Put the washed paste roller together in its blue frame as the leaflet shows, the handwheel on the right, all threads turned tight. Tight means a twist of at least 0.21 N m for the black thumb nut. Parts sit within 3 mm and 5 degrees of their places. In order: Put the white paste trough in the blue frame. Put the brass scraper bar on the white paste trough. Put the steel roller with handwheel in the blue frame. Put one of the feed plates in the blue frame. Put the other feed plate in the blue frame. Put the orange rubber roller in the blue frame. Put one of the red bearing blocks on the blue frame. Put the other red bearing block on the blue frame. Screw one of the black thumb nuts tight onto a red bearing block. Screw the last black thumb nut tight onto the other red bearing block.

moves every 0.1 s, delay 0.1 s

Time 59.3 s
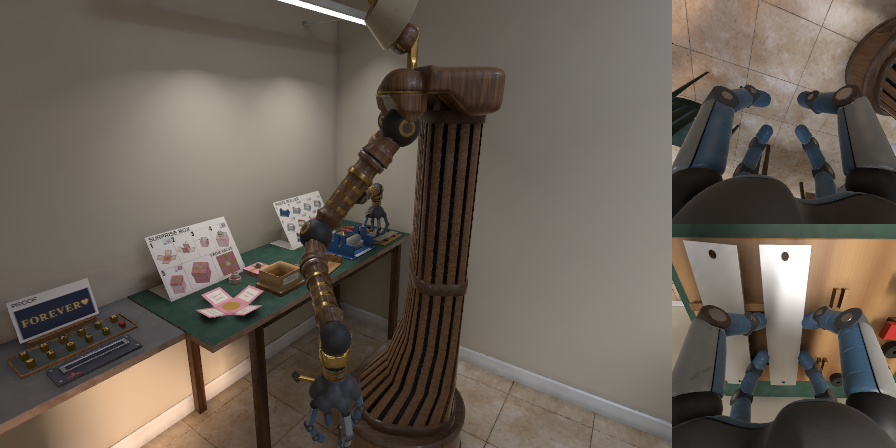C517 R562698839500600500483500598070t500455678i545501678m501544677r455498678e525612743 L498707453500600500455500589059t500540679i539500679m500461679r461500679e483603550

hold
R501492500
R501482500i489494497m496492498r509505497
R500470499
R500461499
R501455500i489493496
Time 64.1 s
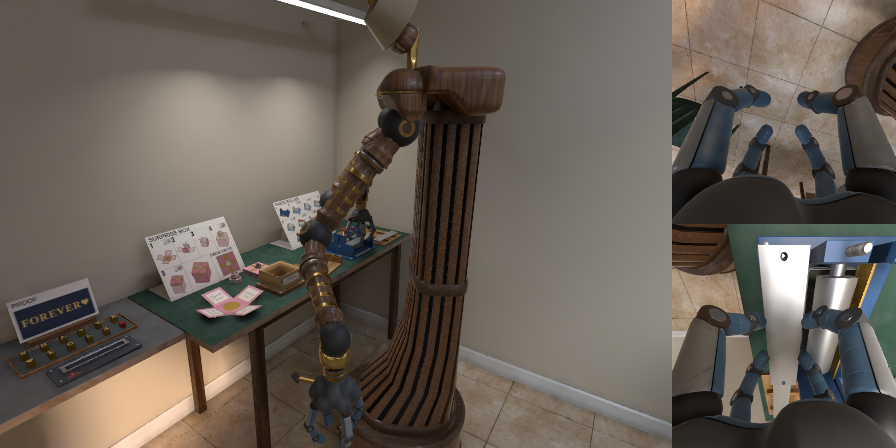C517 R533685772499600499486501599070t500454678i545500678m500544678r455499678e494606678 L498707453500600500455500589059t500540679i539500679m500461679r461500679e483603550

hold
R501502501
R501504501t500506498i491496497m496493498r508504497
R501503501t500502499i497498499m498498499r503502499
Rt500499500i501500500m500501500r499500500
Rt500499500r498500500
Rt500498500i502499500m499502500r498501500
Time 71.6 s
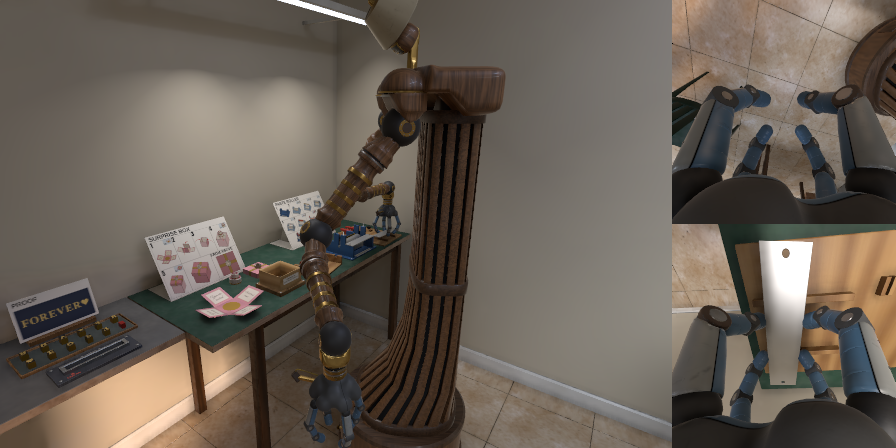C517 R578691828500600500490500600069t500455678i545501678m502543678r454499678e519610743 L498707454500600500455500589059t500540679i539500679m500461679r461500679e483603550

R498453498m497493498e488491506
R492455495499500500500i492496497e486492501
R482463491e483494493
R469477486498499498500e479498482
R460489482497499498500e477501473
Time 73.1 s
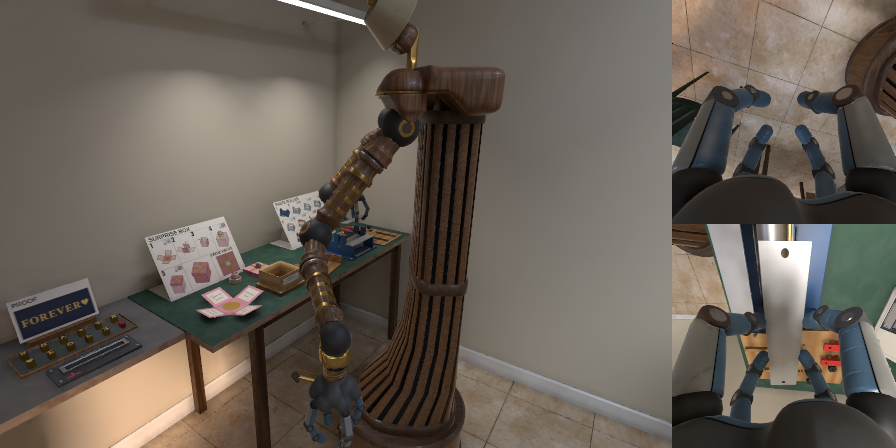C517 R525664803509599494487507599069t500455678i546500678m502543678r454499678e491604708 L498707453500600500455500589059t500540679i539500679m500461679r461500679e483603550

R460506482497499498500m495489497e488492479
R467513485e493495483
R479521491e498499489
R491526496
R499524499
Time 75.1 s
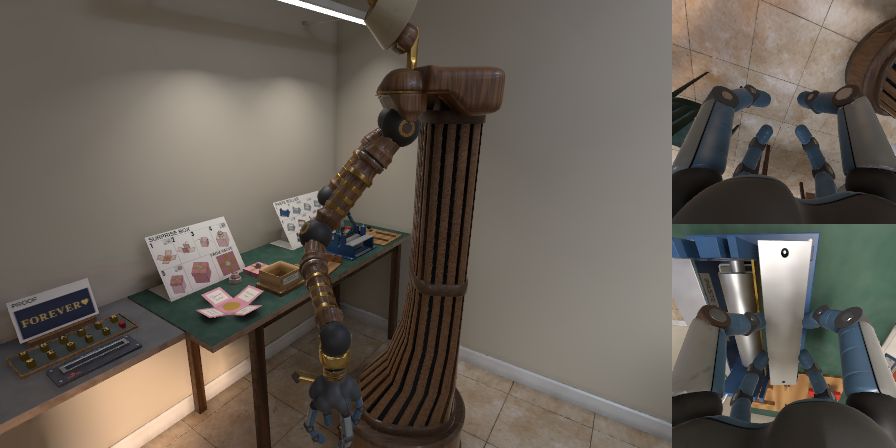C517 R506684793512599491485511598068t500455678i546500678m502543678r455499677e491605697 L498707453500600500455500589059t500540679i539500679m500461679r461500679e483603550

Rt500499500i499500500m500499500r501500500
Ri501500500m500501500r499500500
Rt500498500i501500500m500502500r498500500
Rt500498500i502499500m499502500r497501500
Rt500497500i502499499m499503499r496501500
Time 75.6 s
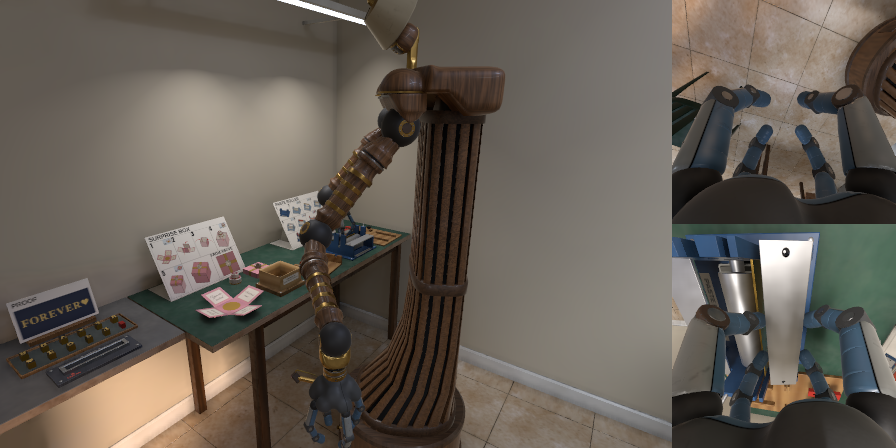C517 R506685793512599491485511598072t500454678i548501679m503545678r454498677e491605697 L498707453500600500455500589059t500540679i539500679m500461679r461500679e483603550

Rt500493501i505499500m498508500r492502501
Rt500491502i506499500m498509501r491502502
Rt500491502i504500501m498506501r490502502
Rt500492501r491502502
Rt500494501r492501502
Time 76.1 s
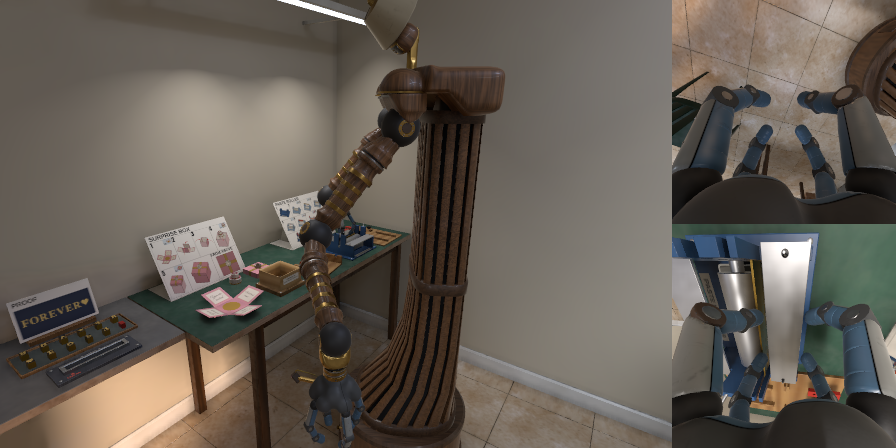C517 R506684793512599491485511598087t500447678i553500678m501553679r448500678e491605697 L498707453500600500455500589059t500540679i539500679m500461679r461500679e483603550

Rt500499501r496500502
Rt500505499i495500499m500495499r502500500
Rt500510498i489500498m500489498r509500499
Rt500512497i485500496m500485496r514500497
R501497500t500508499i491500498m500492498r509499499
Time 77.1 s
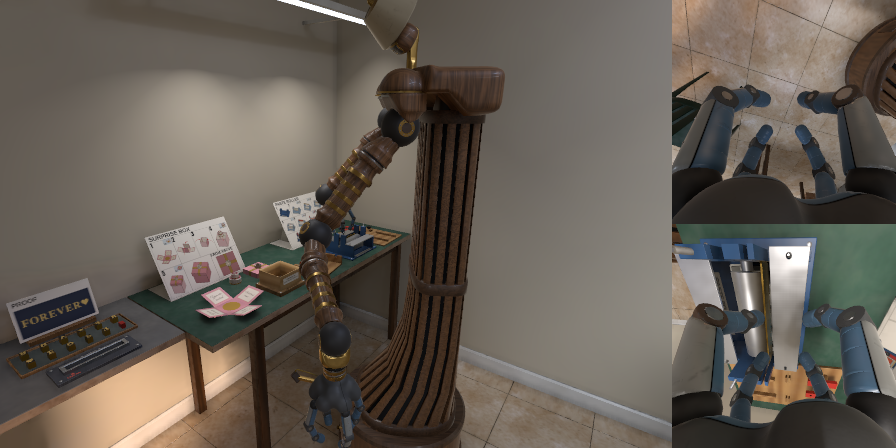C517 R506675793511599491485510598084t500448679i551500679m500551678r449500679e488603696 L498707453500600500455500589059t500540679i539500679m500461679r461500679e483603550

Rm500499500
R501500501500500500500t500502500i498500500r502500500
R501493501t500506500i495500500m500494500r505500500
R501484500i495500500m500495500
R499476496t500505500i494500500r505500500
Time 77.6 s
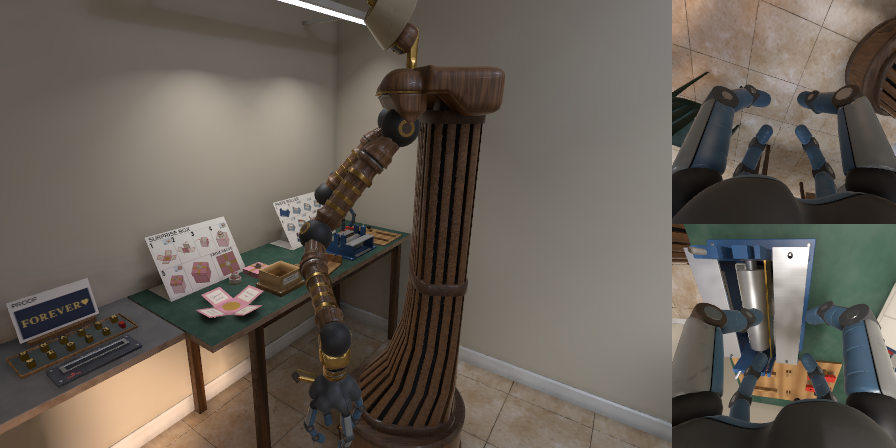C517 R506671793511599491485510598085t500448679i553500679m500553679r448500679e487602696 L498707453500600500455500589059t500540679i539500679m500461679r461500679e483603550

R495473491500499501500t500504500i495500500m500495500r505500500e487488492
R488481479i495500500e479479478
R481493465501498501500t500501500i499500500m500499500r501500500e484482461
R477499456501497501500t500505499i494500499m500495499r506500499
R476500455501497502500t500501500i499500500m500498500r501500500
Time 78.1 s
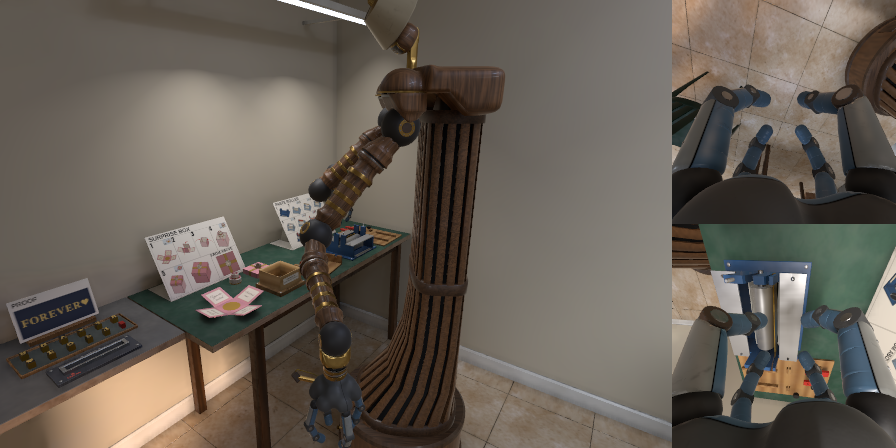C517 R501661784509599493483509598072t500455679i546500679m500547679r454500679e481595686 L498707453500600500455500589059t500540679i539500679m500461679r461500679e483603550

R476500456500498502500
R477501456500498502500t500498500
R476501457500497502500e505486453
R475501457500497502500e506484454
R475501457501497502500e509484455
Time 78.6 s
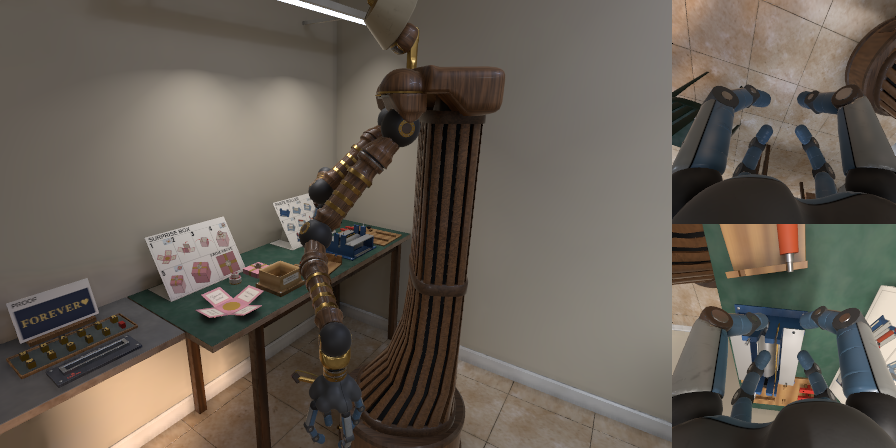C517 R487661759506600496478505597069t500456679i544500679m500545679r456500679e484590658 L498707453500600500455500589059t500540679i539500679m500461679r461500679e483603550

R476501457501497502500
R476500457500497502500
R476501456500498502500e519488462
R477506458501497502500e525493464
R479512461501497502500e525495469
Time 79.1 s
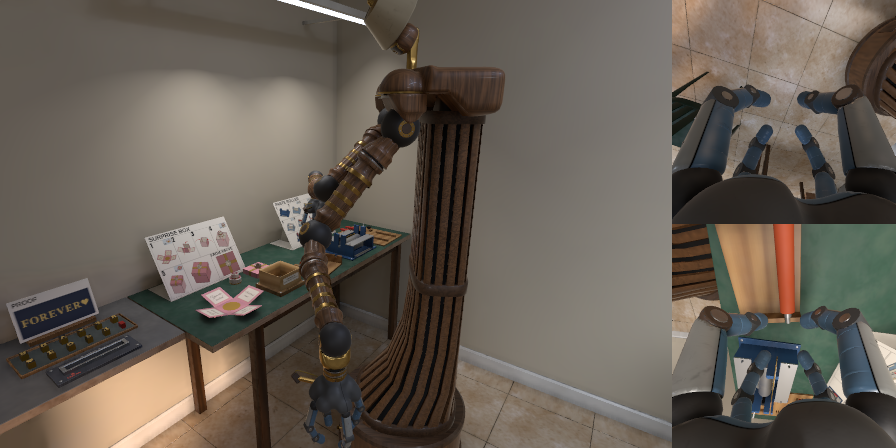C517 R473662734502600499473502596070t500455679i544500679m500545679r456500679e492582634 L498707453500600500455500589059t500540679i539500679m500461679r461500679e483604551

R483521470500497502500e519498480
R489529481500497501500e513503491
R495529491
R499523497499498501500
R501513500
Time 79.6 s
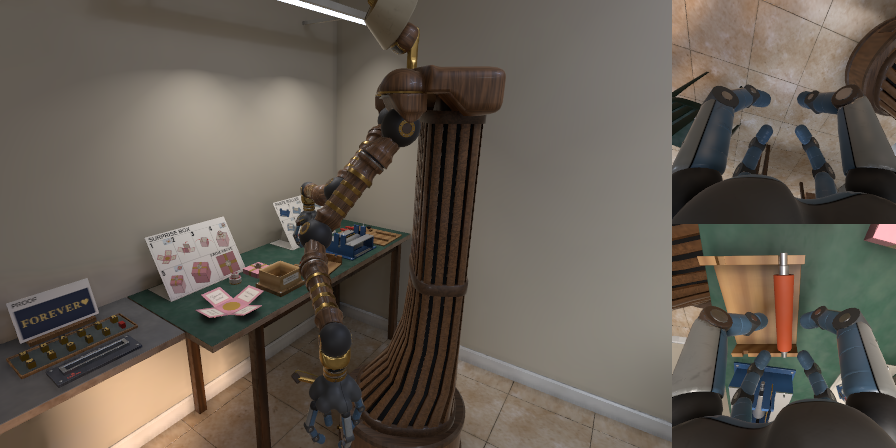C517 R465674719500600500468500595070t500455679i544500679m500545679r456500679e501583625 L498707453500600500455500589059t500540679i539500679m500461679r461500679e483603551

hold
R501500500
hold
hold
hold
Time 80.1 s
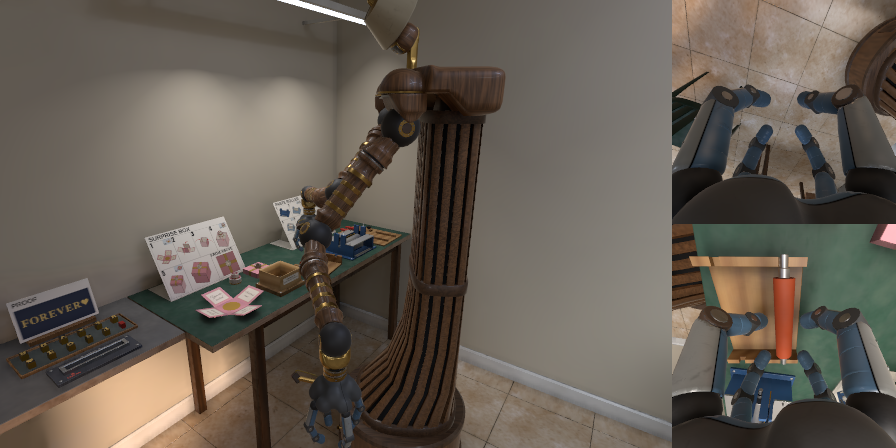C517 R465678719500600500466500594070t500455679i544500679m500545679r456500679e502584625 L498707453500600500455500589059t500540679i539500679m500461679r461500679e483603551

hold
R501509501
R501519501501501500500
R502526502
R502529502500500500500
R501524501
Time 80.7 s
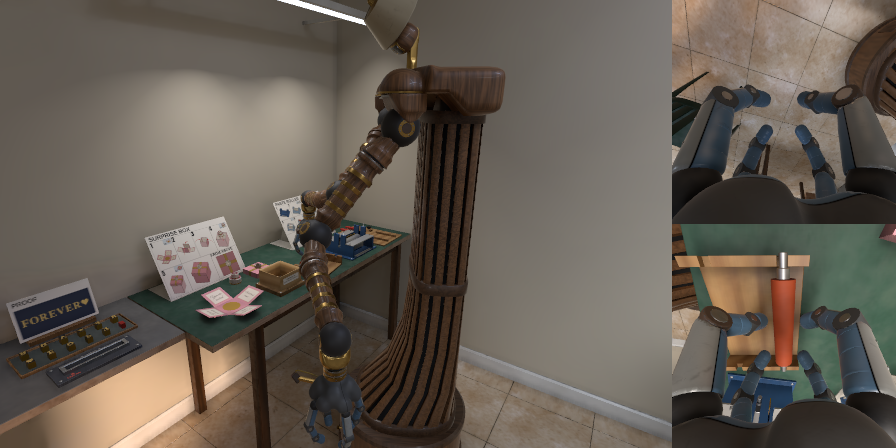C517 R465685719500600500467500595070t500455679i544500679m500545679r456500679e503587627 L498707453500600500455500589059t500540679i539500679m500461679r461500679e483603551

R501517501
R502508501
hold
R500499500
Rt500502500i497500500m500498500r502500500
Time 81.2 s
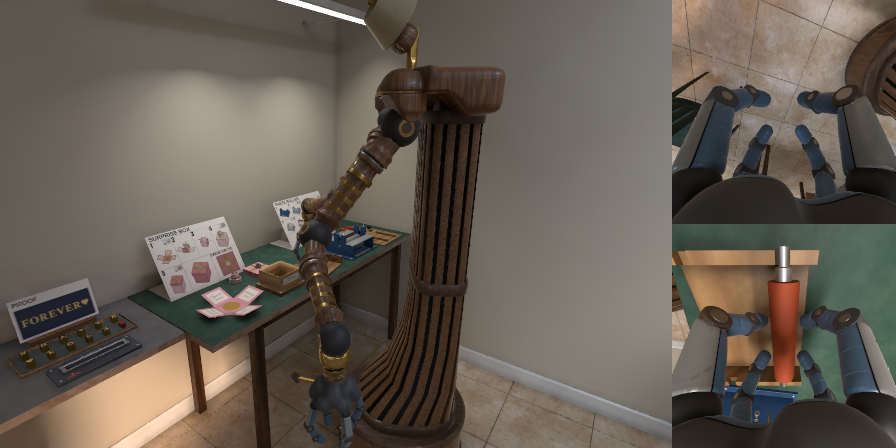C517 R465693719500600500467500594070t500455679i544500679m500545679r456500679e504590629 L498707453500600500455500589059t500540679i539500679m500461679r461500679e483603551

Rt500508500i492500500m500492500r508500500
R501500501t500511500i488500500m500489500r512500500
Rt500511500i488500500m500489500r512500500
Rt500501499i497500499m500498499r502500499
Rt500505496i491500494m500492495r509500494
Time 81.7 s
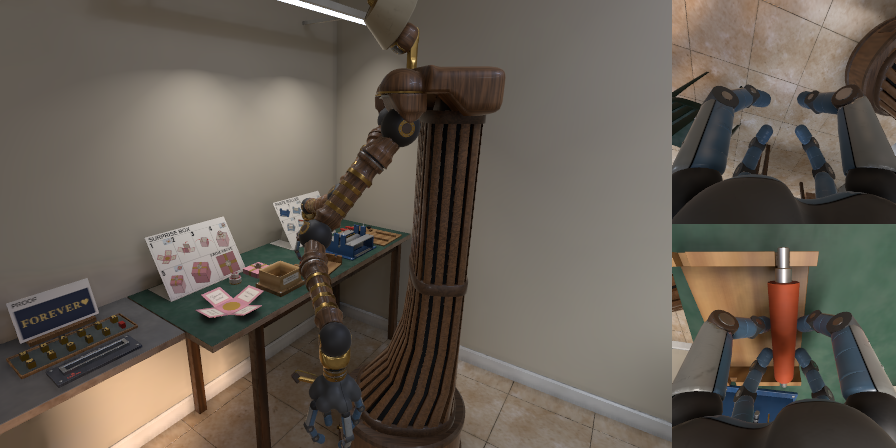C517 R465693719500600500467500594054t500463680i536500680m500537679r463500680e504590629 L498707453500600500455500589059t500540679i539500679m500461679r461500679e483603551

Rt500510494i483499491m500484492r516500491 L501499501
Rt500512494i482499491m499483492r518501491
Rr516501493
hold
Rm499486494
Ri484498493
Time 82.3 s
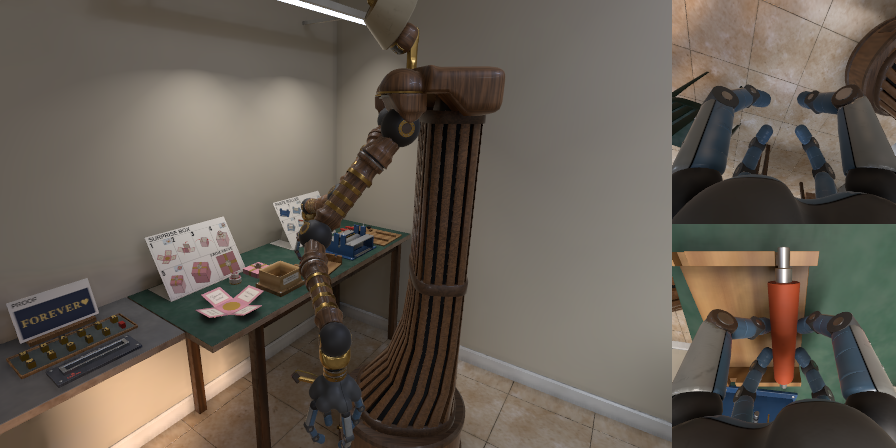C517 R465694719500600500467500594051t500464677i535501678m501535677r465499677e505590629 L498707453500600500455500589059t500540679i539500679m500461679r461500679e483603551

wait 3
R501498501
R501497501
hold
hold
Ri484497493m498486494r515502494
hold
R501494500
R501487500
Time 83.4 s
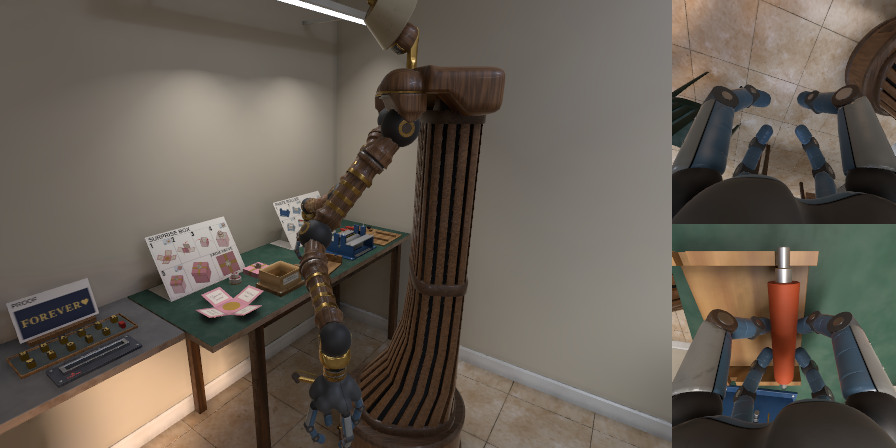C517 R465693719500600500467500594051t500464677i535500678m501535677r465499677e505590629 L498707453500600500455500589059t500540679i539500679m500461679r461500679e483603551

R501476501
R501464501
R502456501i484496493r515503494
R502451501
R507453507
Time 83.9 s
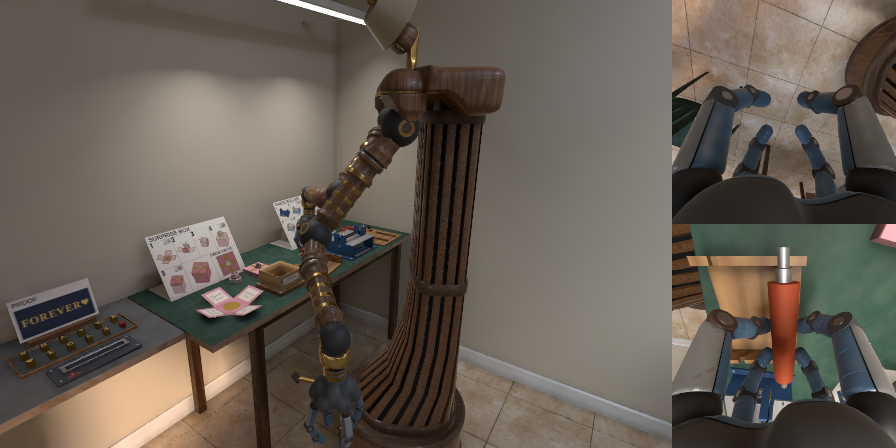C517 R465675719500600500467500594051t500464677i535500678m501535677r465499677e503584625 L498707453500600500455500589059t500540679i539500679m500461679r461500679e483603551

R514460516500501500500e486490503
R523473527500503499500e485499513
R530487534499504499500e486509522
R534496539499503500500e488515528
R535499540500503500500e489517530
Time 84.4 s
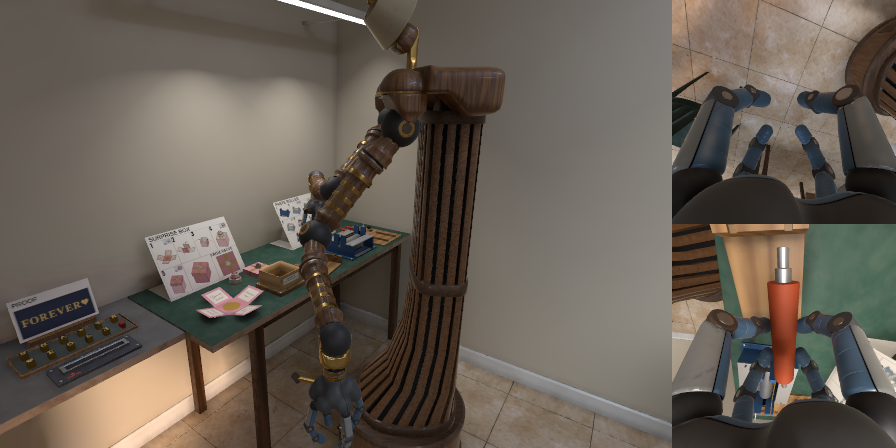C517 R476660731500600500471500596051t500464677i535500678m501535677r465499677e497583629 L498707453500600500455500589059t500540679i539500679m500461679r461500679e483603551

R535500539500504500500i483495493m497486494
R535499538500504500500
R535499538500503500500
R534499538501503500500
R535499539501504500500
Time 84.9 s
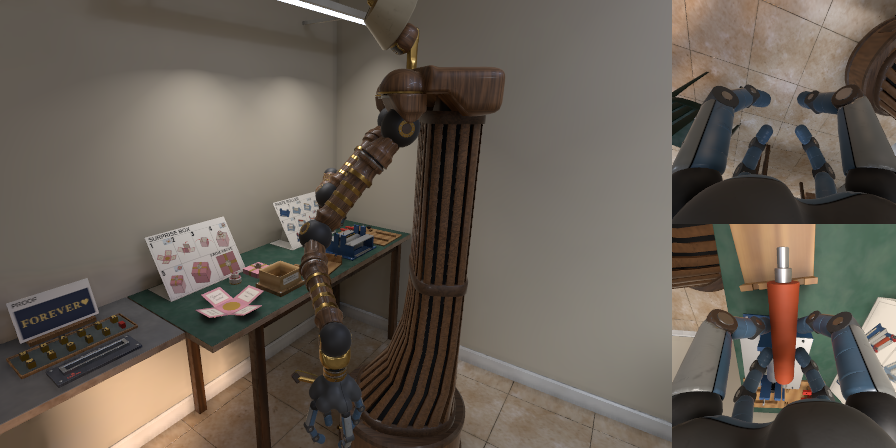C517 R494661753500600500477500597051t500464677i535500678m501535677r465499677e492593648 L498707453500600500455500589059t500540679i539500679m500461679r461500679e483604550

R535499539500504500500
R534499539500503500500
R534499539500503500500
R532502535501504500500
R528507530501503500500
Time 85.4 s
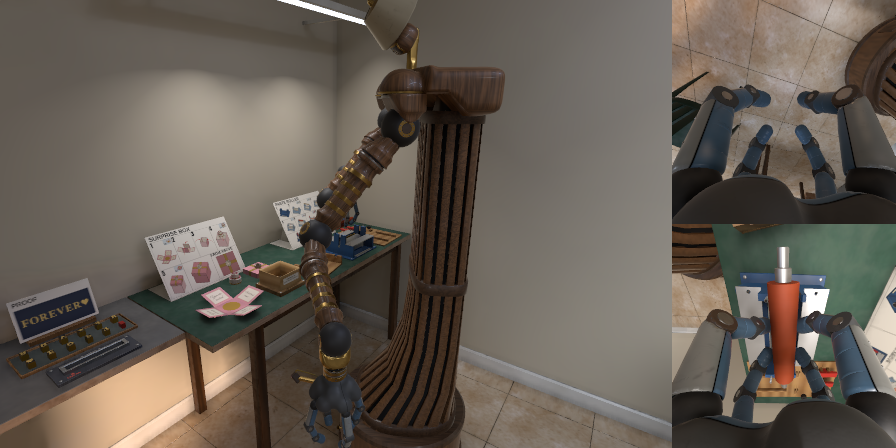C517 R513661774500600499484501599051t500464677i535500678m501535677r465499677e491603672 L498707453500600500455500589059t500540679i539500679m500461679r461500679e483604550

R520511521501502500500
R510515510i483494492m496486494
R503512503
hold
hold
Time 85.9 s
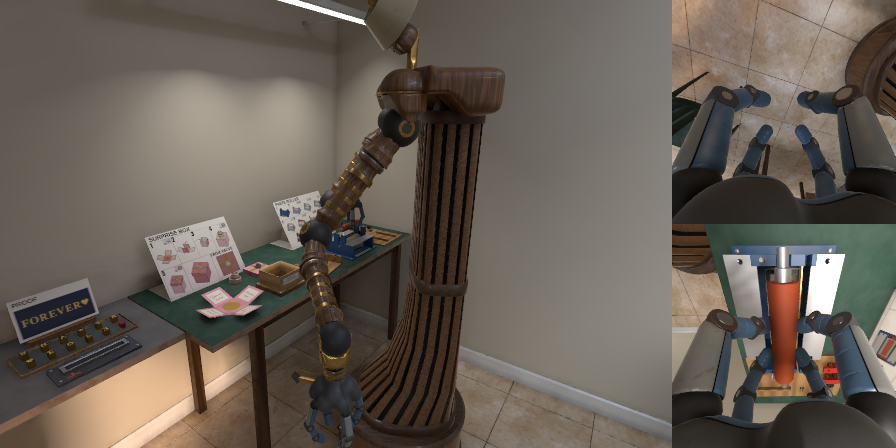C517 R519667782500600500486500599051t500464677i535500678m501535677r465499677e494607682 L498707453500600500455500589059t500540679i539500679m500461679r461500679e483604550

hold
hold
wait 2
R501500501
hold
hold
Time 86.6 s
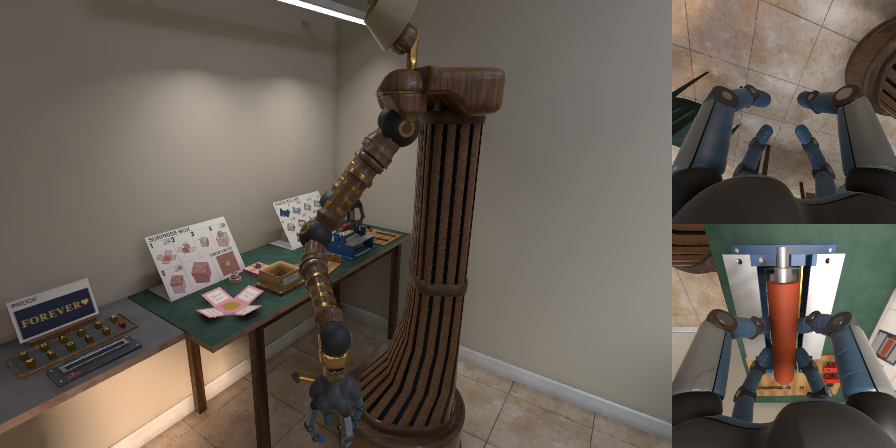C517 R519667782500600500486500599051t500464677i535500678m501535677r465499677e495607681 L498707453500600500455500589059t500540679i539500679m500461679r461500679e483604550

R501499500
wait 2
R501505501502500498500
R501512501504500497500
R501513501i483494492m495486494
R500511500
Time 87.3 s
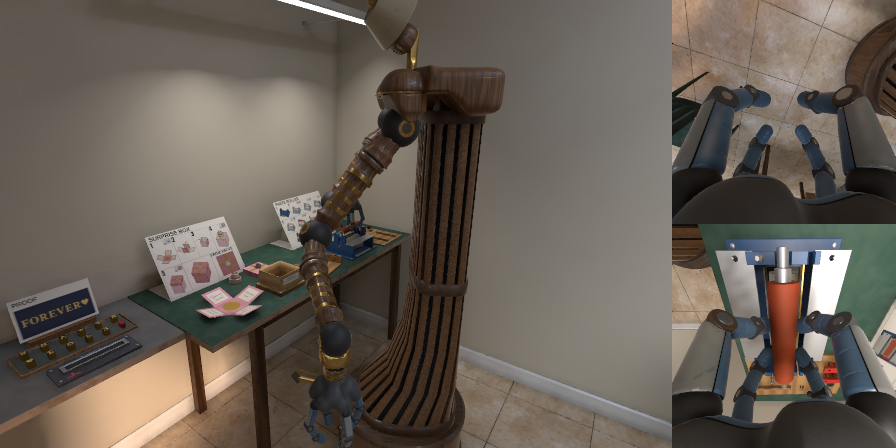C517 R519671782503600504486497599051t500464677i535500678m501535677r465499677e495608679 L498707453500600500455500589059t500540679i539500679m500461679r461500679e483604550

R501509500499500500500
R501508500498500501500
R501509500498500502500
R501510501498500502500
R502505501498500502500
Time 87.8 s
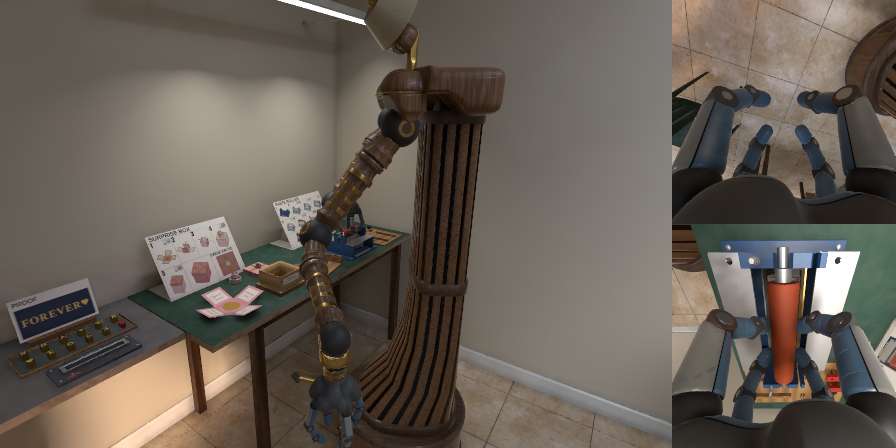C517 R519677781501600501486499599051t500464677i535500678m500535677r465499677e496608679 L498707453500600500455500589059t500540679i539500679m500461679r461500679e483604550

hold
hold
hold
R501502501i483493492r515504493
R501505501
R501505500
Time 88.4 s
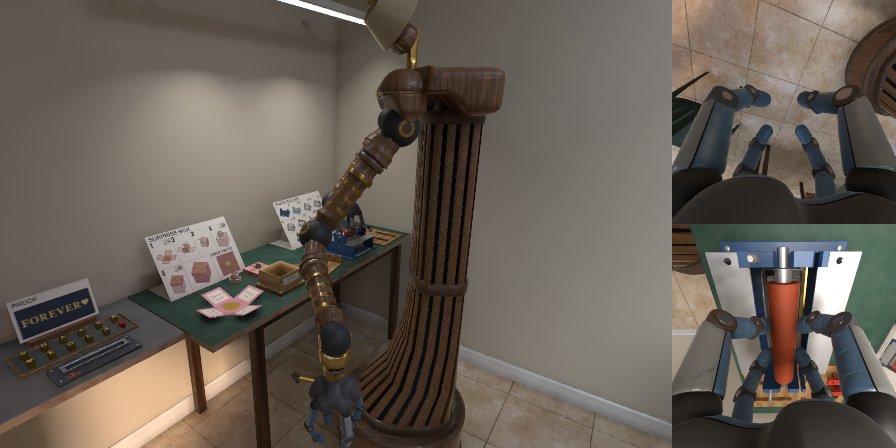C517 R519679782500600500486500599051t500464677i535500678m500535677r465499677e497609681 L498707453500600500455500589059t500540679i539500679m500461679r461500679e483604550

R501505500t500508497i487496495m496490496r512503496
R501503501t500503499i496498499m499496499r504501499
R501501501t500499500i501500500m500501500r499500500
Rt500499500i501500500m500501500r499500500
Rt500498500i502500500m499502500r498500500
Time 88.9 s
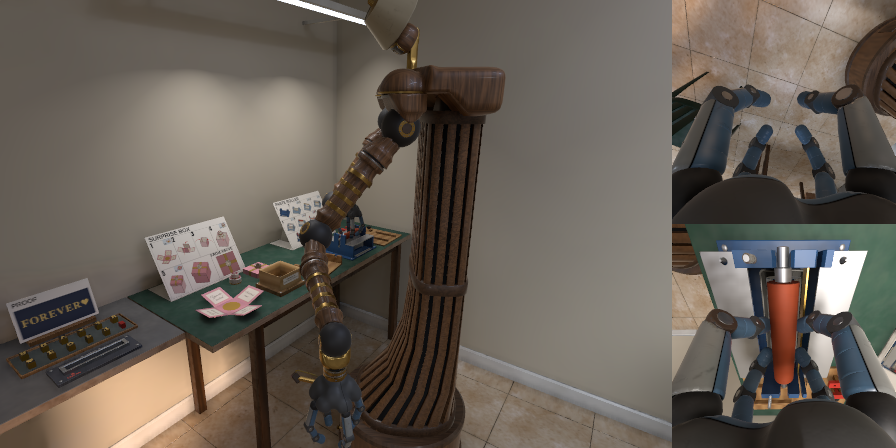C517 R519681782500600500486500599054t500463678i536500678m501536677r464499678e497609681 L499707453500600500455500589059t500540679i539500679m500461679r461500679e483604550

Rt500498500i502499500m499502500r498501500
Rt500496500i504499500m499505500r495501500
Rt500496500
Ri504500500
Ri504500501m500503501r497500501
Rt500499501m500503501
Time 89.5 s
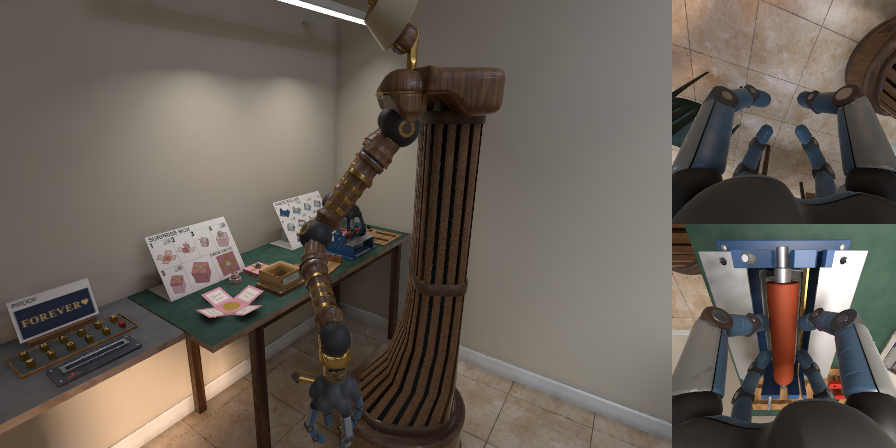C517 R519681782500600500486500599064t500457678i541500678m500541677r458499678e497609681 L498707453500600500455500589059t500540679i539500679m500461679r461500679e483604550

Rt500498501i503500501m500503501r497501501
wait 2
R501490500
R501479500
R501469501
R501464503t500502500i497500500m500498500r503500500
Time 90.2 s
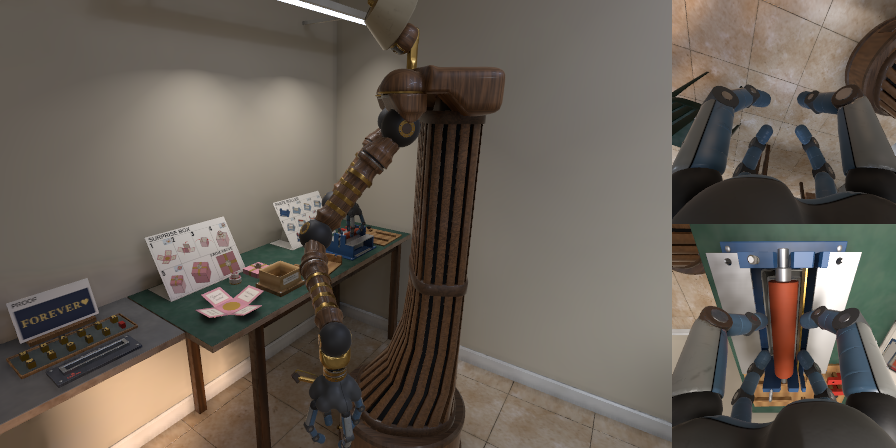C517 R519676781500600500486500599069t500456679i544500679m500544678r456500679e496609680 L498707453500600500455500589059t500540679i539500679m500461679r461500679e483604550

R501468507500498500500t500504500i494500500m500496500r505500500e494496511
R500476513499494500500t500504500e490493516
R500486520499489500500t500504500i494500500m500496500r505500500e489493523
R500495525500484500500t500504500m500496500r505500500e490494526
R500499528500482500500t500504500m500496500e493496527
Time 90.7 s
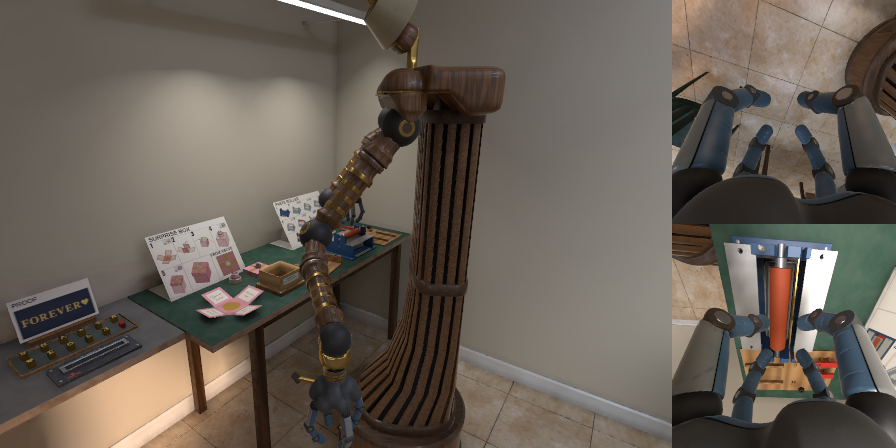C517 R519661787500600500477500597061t500460679i539500679m500540678r460500679e492606688 L499707453500600500455500589059t500540679i539500679m500461679r461500679e483603550

R499499530500483500500t500502499i495500498m500497499r504500498e502501526
R499500530501483500500t500506498i489500496m500491497r510500496e509506525
R500501529501482500500t500501500i498500499m500499500r502500500
R499501529501482501500t500504499i494500498m500494498r506500498
R499501530501483501500t500498501i506500502m500503502r495500502
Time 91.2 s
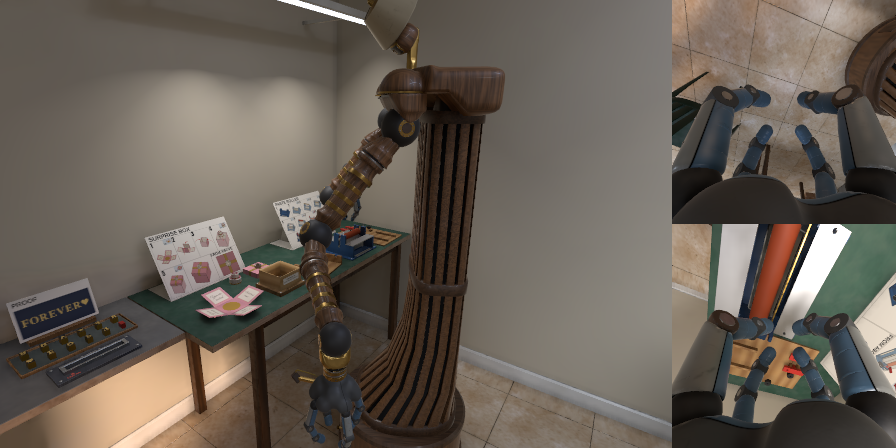C517 R518661802501600499445501584047t500466677i530500677m500533677r469500676e494607704 L499707453500600500455500589059t500540679i539500679m500461679r461500679e483603550

R499501530501483500500
R499501530501482501500e506499525
R499501529501482501500t500499501
R499500529501483501500
R499500529501483501500
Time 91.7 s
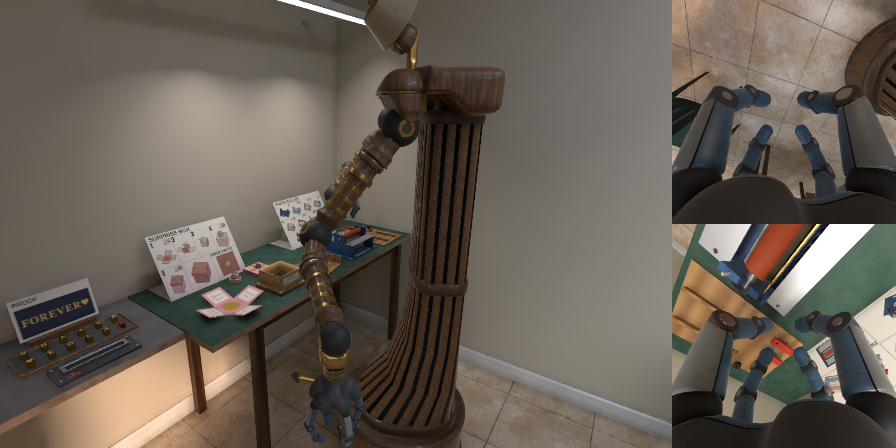C517 R517662819500600499420501560051t500464678i535500678m500535679r465500678e499608719 L498707453500600500455500589059t500540679i539500679m500461679r461500679e483603550

R499500529501482501500
R498502528501482500500
R498503527501483500500e504493521
R499505524502483501500e504494518
R499508521502482501500
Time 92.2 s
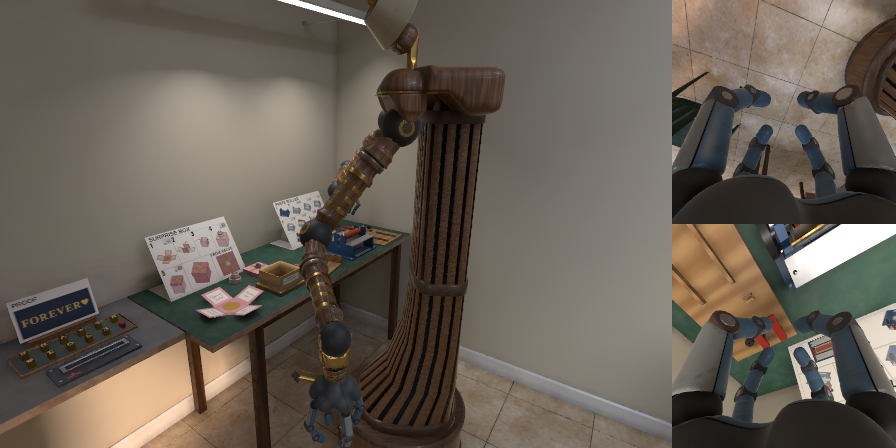C517 R516663835501600498405501530051t500464679i535500678m500535679r465500678e502605734 L499707453500600500455500589059t500540679i539500679m500461679r461500679e483603550

R499512518501483501500
R499515516501484501500
R499522513501484501500
R499528510501484501500
R500526506501487501500
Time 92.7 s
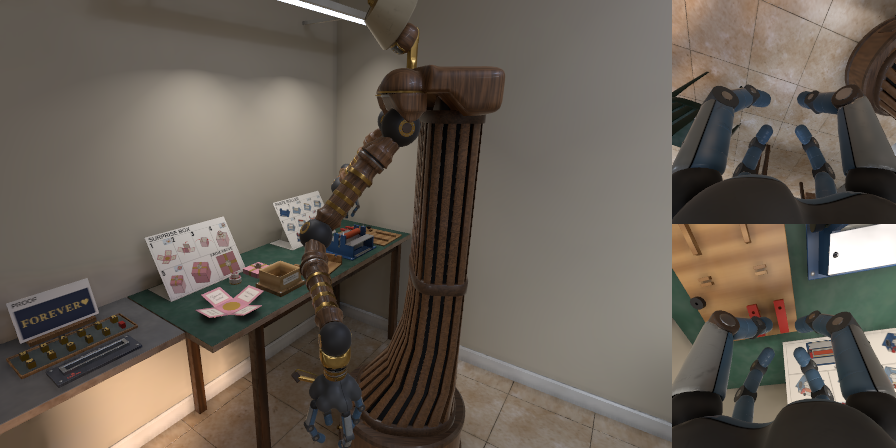C517 R515671845500600499400500498051t500464679i535500678m500535679r465500678e507603742 L499707453500600500455500589059t500540679i539500679m500461679r461500679e483603550

R500520502501491500500
R500511499
R500502499501499501500
hold
R501499499501500500500
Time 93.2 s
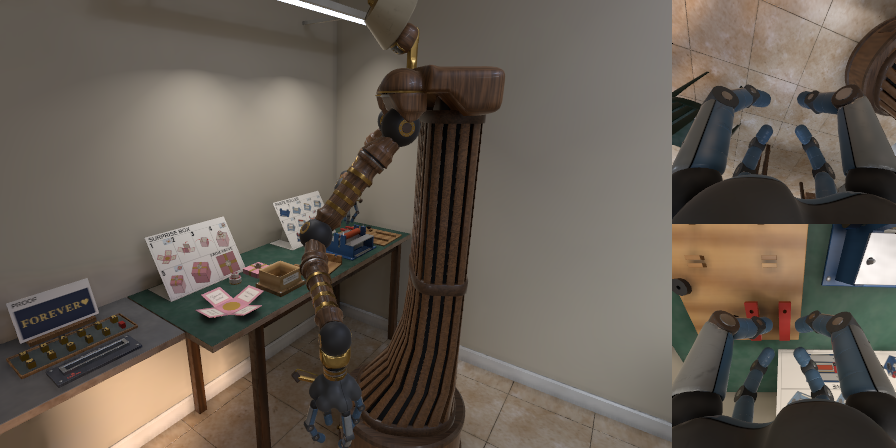C517 R515680847500600499401500483051t500464679i535500678m500535679r465500678e511605744 L498707454500600500455500589059t500540679i539500679m500461679r461500679e483603550

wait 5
R501499499
hold
hold
R501509499e498499500
R501519498
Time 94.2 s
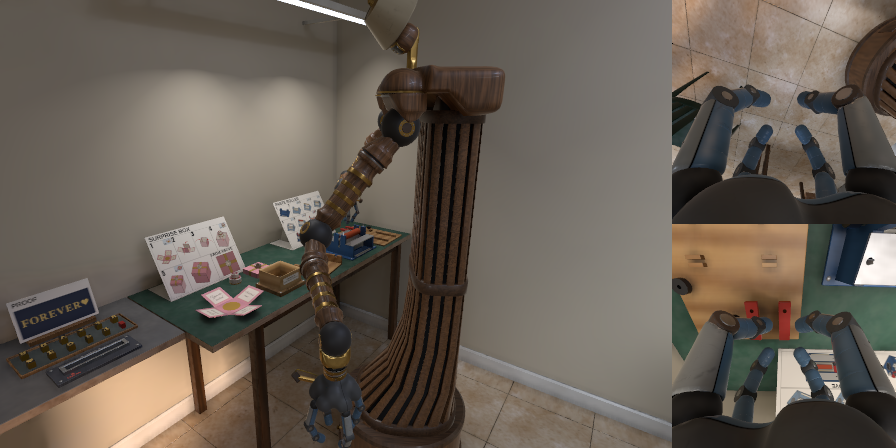C517 R515680846500600500401500483051t500464679i535500678m500535679r465500678e511605743 L499707453500600500455500589059t500540679i539500679m500461679r461500679e483603550

R501526499
R501528499
R501524499
R501516499
R501507500
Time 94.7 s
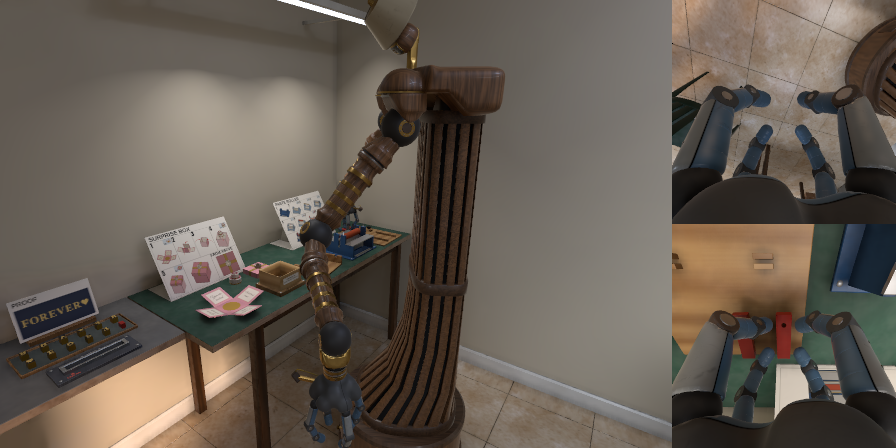C517 R515694846500600499401500483051t500464679i535500678m500535679r465500678e513606744 L499707454500600500455500589059t500540679i539500679m500461679r461500679e483603550

hold
R501499499
Rt500503500i498500500m500498500r502500500
Rt500509500i492500500m500492500r507500500
Rt500503500i498500500m500498500r502500500
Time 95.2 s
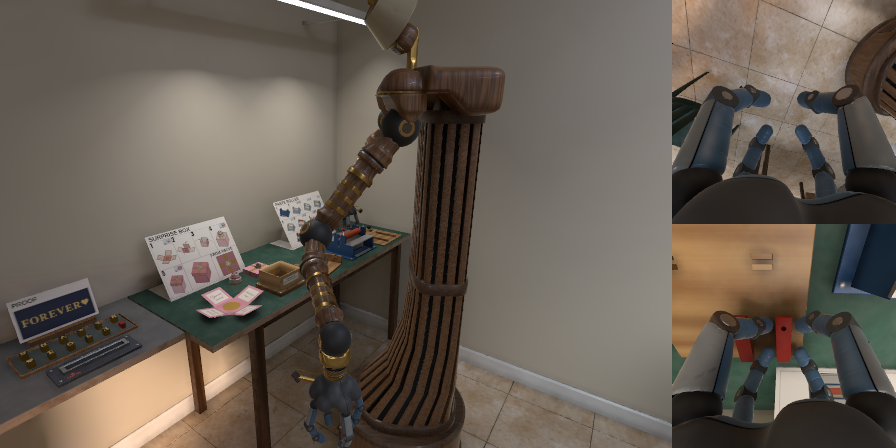C517 R515695846500600500401500483049t500466679i535500679m500534679r465500678e514607744 L498707453500600500455500589059t500540679i539500679m500461679r461500679e483603550

Rt500504498i494500498m500494498r506500498
Rt500502500i498500500m500498500r501500500
Rt500504501i496500501m500496501r503500501
Rt500503501m500497501
Rt500499500i496500500m500496500r504500500
Rt500503499i497500499m500497499r502500499
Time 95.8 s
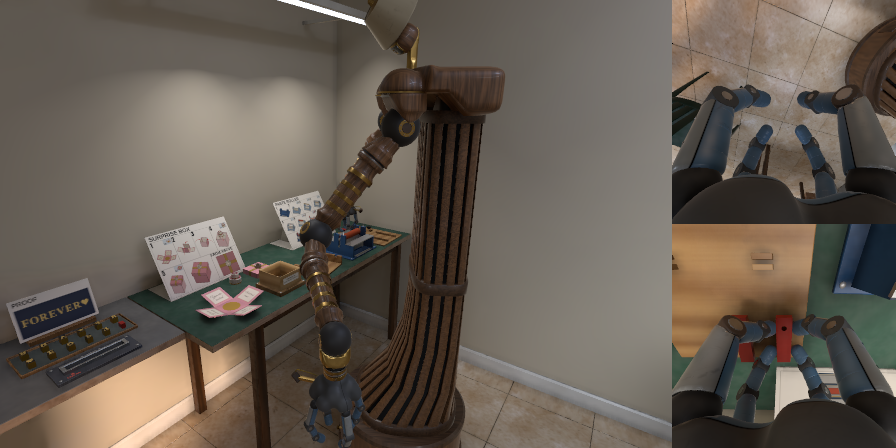C517 R515695846500600500401500483036t500472680i529500679m500528679r471500679e514607744 L499707453500600500455500589059t500540679i539500679m500461679r461500679e483603550

Rt500507497i492500496m500492496r507500496
Rt500512495i487500494m499488494r512500494
Rt500511495i486499493m499486493r513500494
Ri487497493r511502495
Ri487495494m498488494
